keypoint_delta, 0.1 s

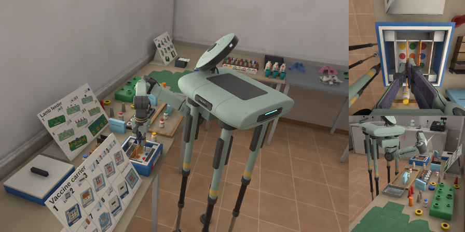R -122 827 1032, 0 100 0, -95 0 31, 2. Base. Camera 949, 3 53 85, 100 -7 0

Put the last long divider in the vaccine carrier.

R499509501496500501504500498 B500500500
